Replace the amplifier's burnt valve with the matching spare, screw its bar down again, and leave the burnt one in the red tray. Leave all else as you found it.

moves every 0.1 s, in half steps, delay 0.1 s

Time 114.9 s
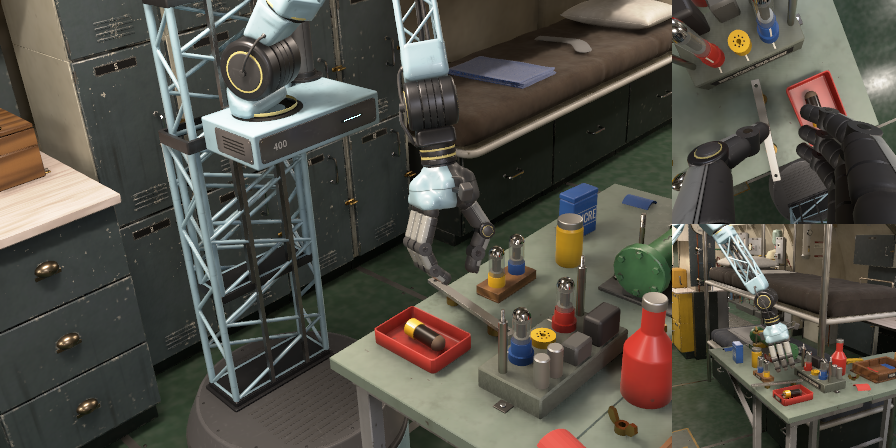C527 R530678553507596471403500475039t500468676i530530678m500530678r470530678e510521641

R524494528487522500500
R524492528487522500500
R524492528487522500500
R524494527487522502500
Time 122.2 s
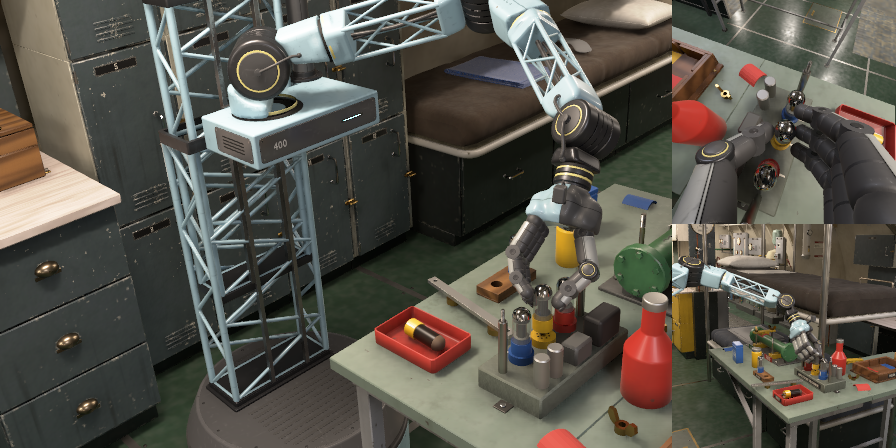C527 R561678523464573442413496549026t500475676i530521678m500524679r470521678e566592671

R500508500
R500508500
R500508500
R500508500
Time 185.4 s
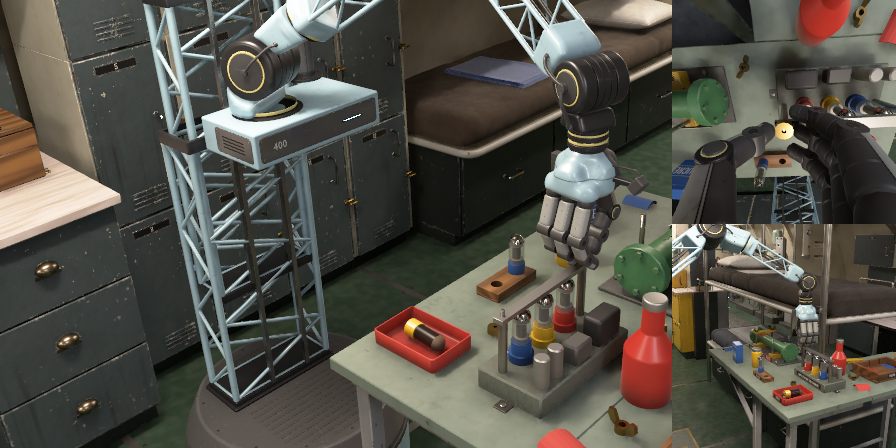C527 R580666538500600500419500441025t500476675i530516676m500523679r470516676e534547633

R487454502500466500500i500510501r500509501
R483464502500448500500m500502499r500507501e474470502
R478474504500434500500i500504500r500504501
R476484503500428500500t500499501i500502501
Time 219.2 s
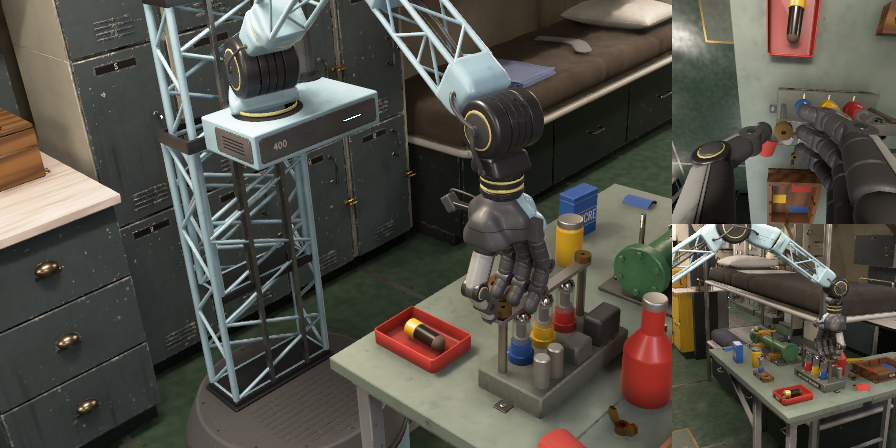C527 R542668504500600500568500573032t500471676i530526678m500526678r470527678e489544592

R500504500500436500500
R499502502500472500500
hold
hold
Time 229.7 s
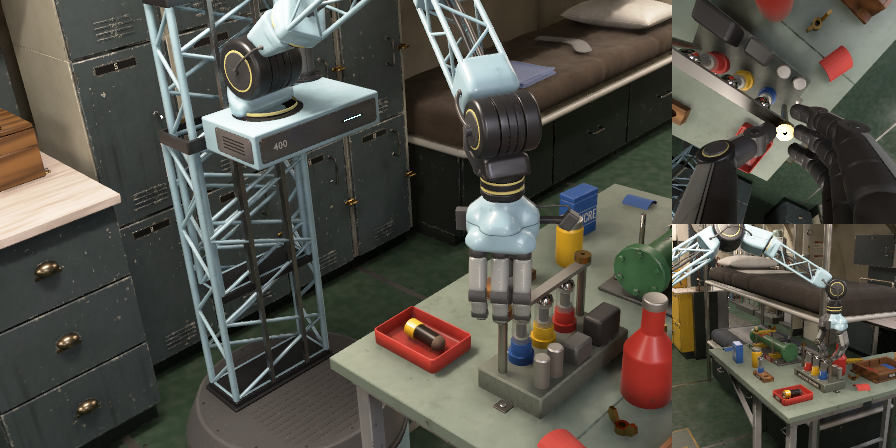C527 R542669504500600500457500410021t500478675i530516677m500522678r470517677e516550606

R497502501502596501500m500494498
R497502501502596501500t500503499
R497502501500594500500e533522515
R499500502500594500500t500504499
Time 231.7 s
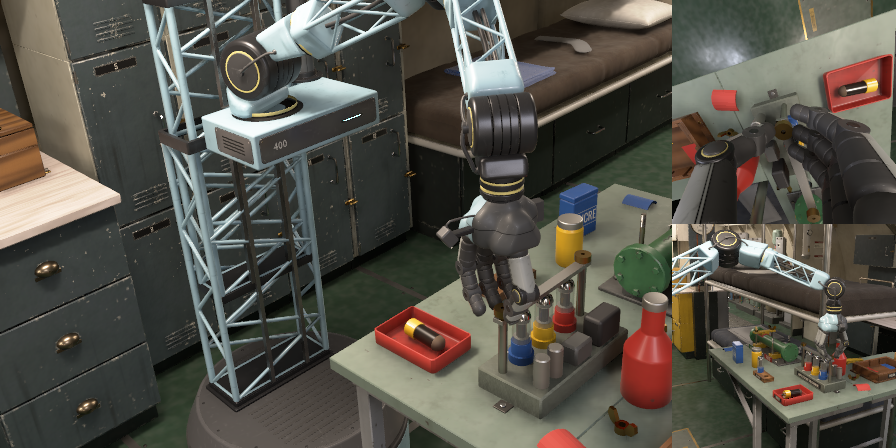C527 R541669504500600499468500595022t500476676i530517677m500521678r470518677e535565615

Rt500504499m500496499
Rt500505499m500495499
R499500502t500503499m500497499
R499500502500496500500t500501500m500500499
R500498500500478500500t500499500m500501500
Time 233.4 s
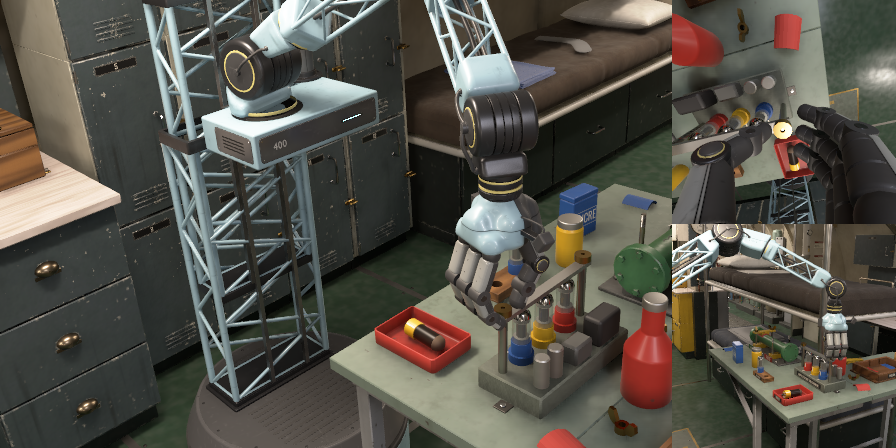C527 R541668504500600500413500451031t500471676i530526678m500526678r470526678e522554609

R500500500500406500500
R500502500500404500500
R498504499498408499500
R499504502498440499500
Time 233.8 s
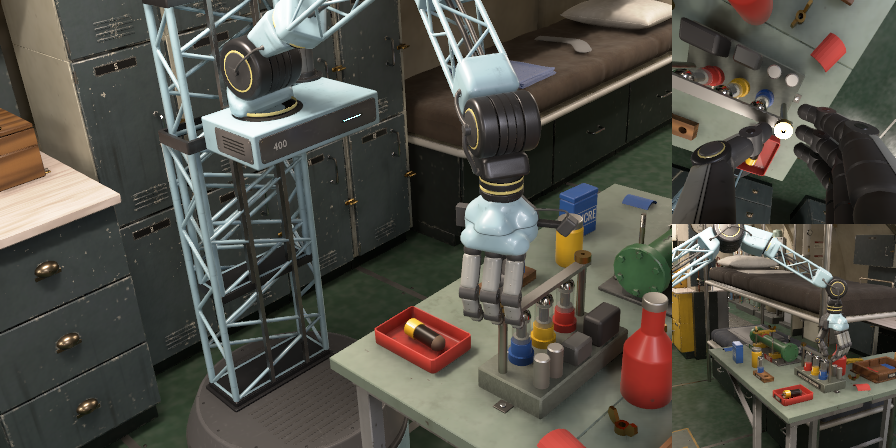C527 R541669504500600500470500404031t500471676i530526678m500526678r470526678e515550605

hold
hold
hold
R501500498502502501500t500502500i500498500m500498500r500498500
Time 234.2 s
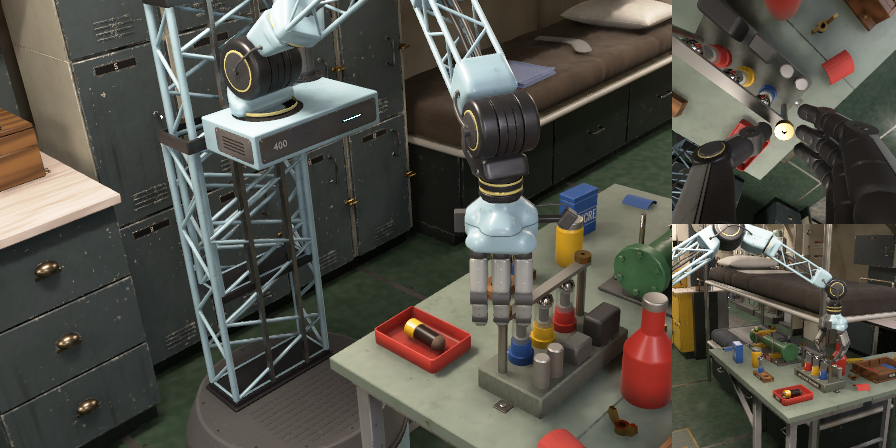C527 R541669504500600500480500402031t500471676i530526678m500526678r470526678e514549605

R504498497500504500500t500505500i500495500m500495500r500495500
R503500499500506500500t500505500i500495500r500495500
R500500500500514500500t500504499i500498500m500498500r500498500
R500500500500544500500t500512496i500494498m500494498r500494498
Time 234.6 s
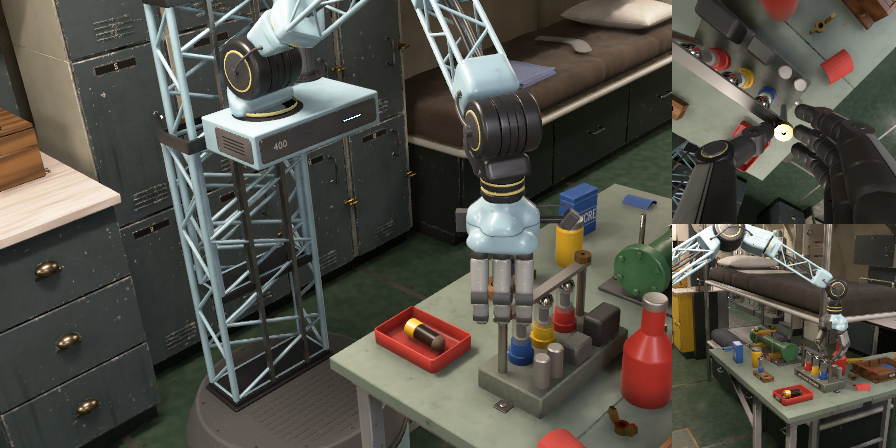C527 R542669504500600500475500403024t500476676i530522678m500522678r470522678e514550605

R500500500500576500500t500513495i500494498m500493498r500494498e528514515
R500500500500594500500i500494498r500494498
R498500499500598500500
R498498499500588500500t500508497i500499500r500499500
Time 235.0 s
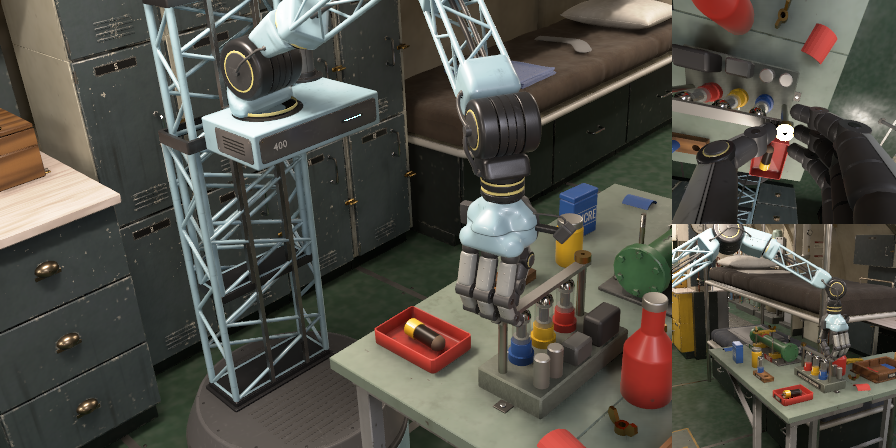C527 R542669504500600500425500433020t500479675i530516676m500522678r470516676e520553608

R498498499500556500500t500507498i500501500
Rt500506499i500501501r500501501
Rt500505499i500502501m500494499
Rr500502501
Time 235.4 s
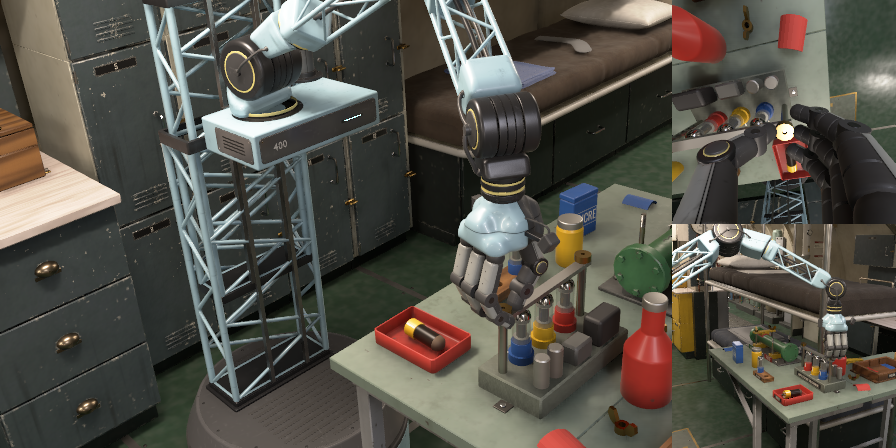C527 R542669504500600500411500454021t500478676i530517677m500522678r470517677e522554609

Rt500503499m500497499r500501500
Rt500501500i500499500m500499500r500500499
R498500499500498500500t500500499i500500499m500501500r500499500
R498500499500500500500t500499500r500501500
R498496499i500502500m500501499
R500482500t500499500m500502500r500502500
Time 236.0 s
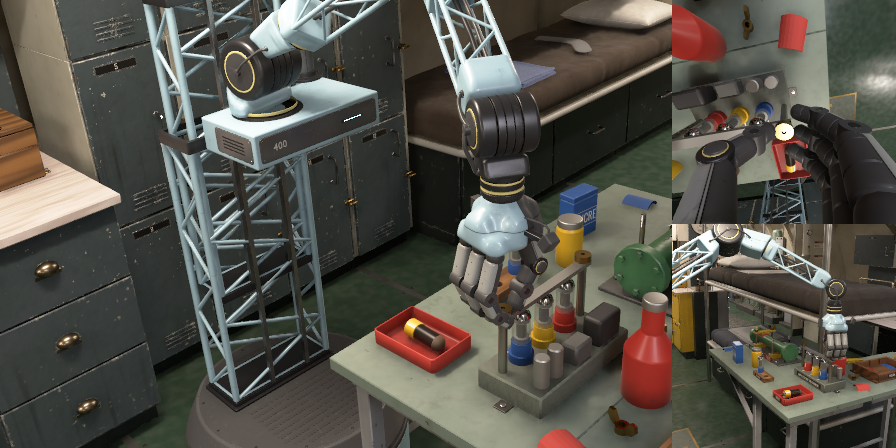C527 R542669504500600500412500453024t500476676i530517676m500523679r470517677e522554609

R498464504498500499500t500497500i500504501m500504500r500504500
R493442512490500493500t500493500i500509501m500507500r500509501e490446540
R488430523478500486500t500490500i500512501m500509500r500513501e484416569
R482432534467500480500t500489500i500514501m500511500r500514501e483402595
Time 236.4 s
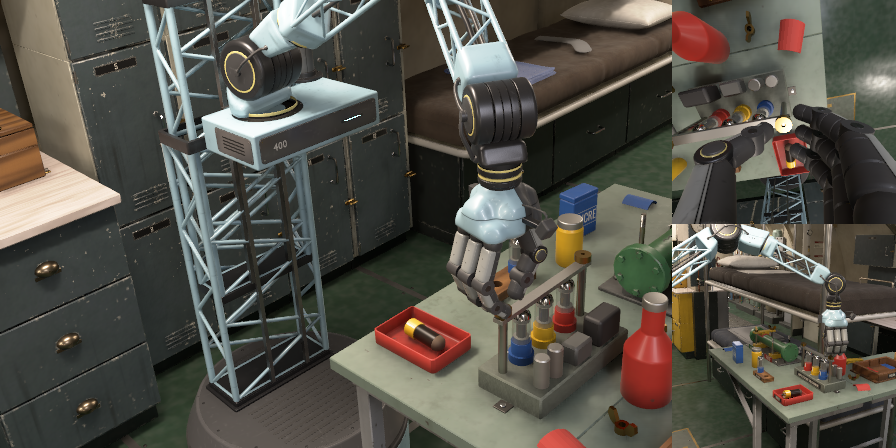C527 R541661505503600495411501453034t500471676i530524677m500528678r470523677e520544616

R478442541461500479500t500490500i500513501m500510500r500512501e481406608
R477452540459502478500t500493500m500506500r500508500e474414604
R479460536463502480500e466426586
R479468532466500482500e458434566
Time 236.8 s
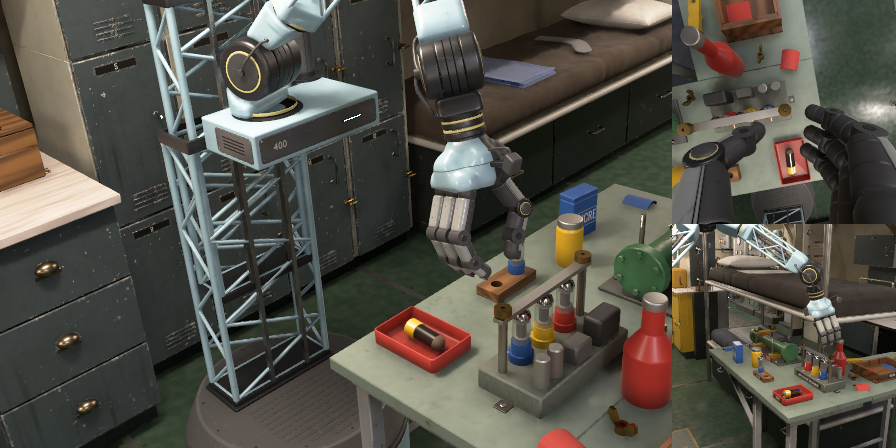C527 R537649512518593469411502454054t500461676i530537678m500538678r470537678e514526636

R482472529468500483500e444438550
R484478526473500483500e436444532
R486484522480500487500e434456513
R491488513484500492500e436464500
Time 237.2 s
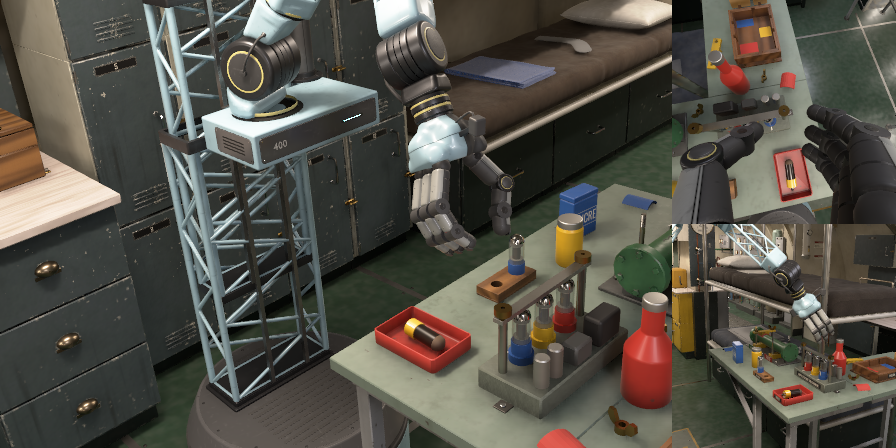C527 R534644517528583452412502453056t500460676i530538678m500539678r470538678e505517643

R494490511486500493500e438470497
R493492510491500495500e458480498
Re482492500
hold
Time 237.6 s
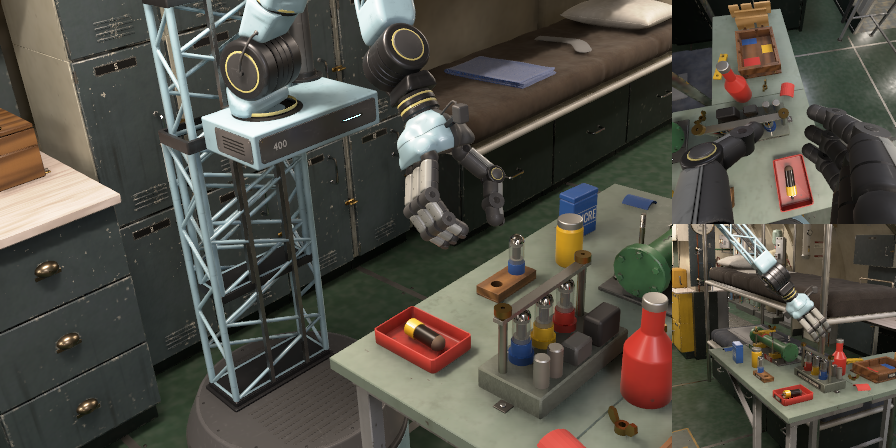C527 R532641520532577444412502453056t500460676i530538678m500539678r470538678e493510643

hold
hold
hold
hold
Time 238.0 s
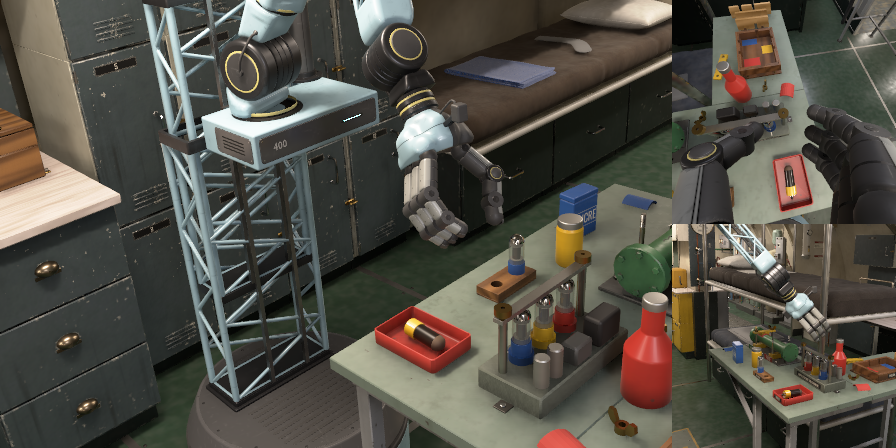C527 R532642520532577444412502453056t500460676i530538678m500539678r470538678e493511643

hold
hold
hold
hold
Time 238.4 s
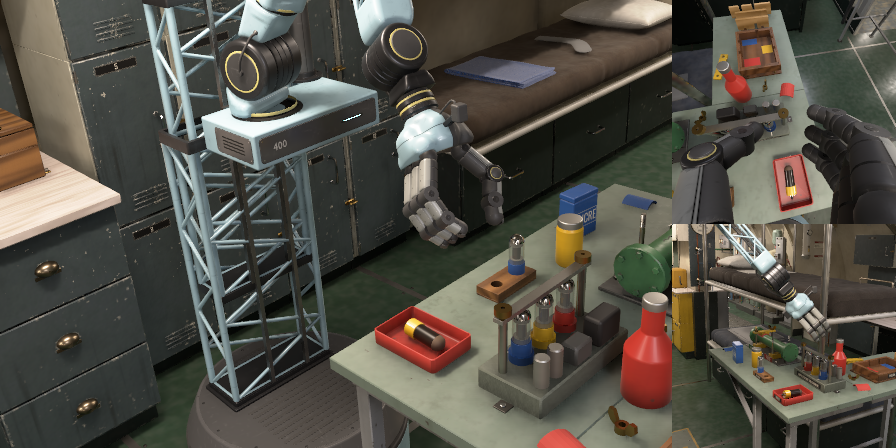C527 R532642520532577444412502453056t500460676i530538678m500539678r470538678e493511643

hold
hold
hold
hold
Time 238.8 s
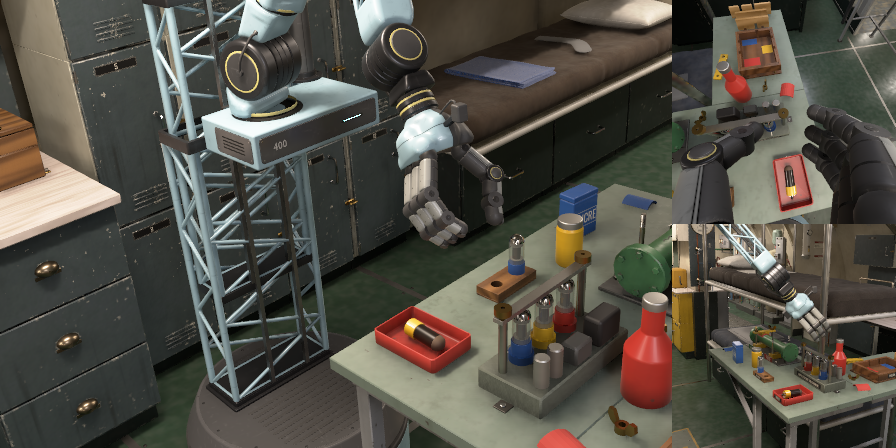C527 R532642520532577444412502453056t500460676i530538678m500539678r470538678e493511643

done
